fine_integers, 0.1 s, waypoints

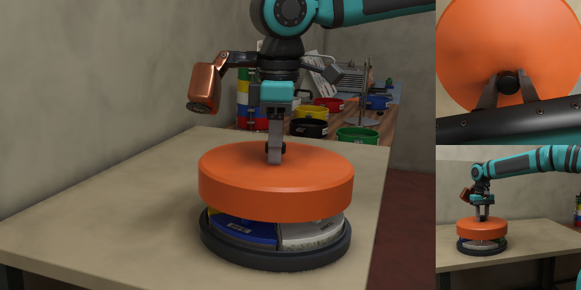R 485 331 142, 0 -1 -100, -34 94 -1, 33. Camera 221 979 354, 48 -83 -28, -87 -50 1
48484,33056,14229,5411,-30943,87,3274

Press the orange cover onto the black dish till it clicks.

48189,33136,14049,5522,-30945,9,0
